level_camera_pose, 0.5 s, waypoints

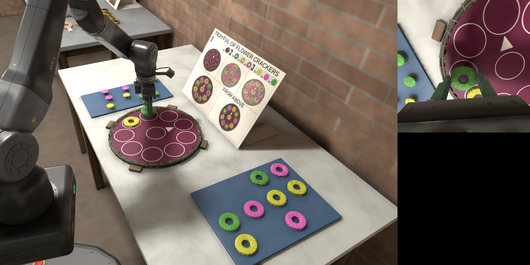R -160 691 981, 0 100 0, 26 0 -96, 56. Base. Camera 739, 3 63 77, 100 -4 0
R460673495500600500526500404056 B500500500

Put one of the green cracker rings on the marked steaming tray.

R460677495500600500526500404067
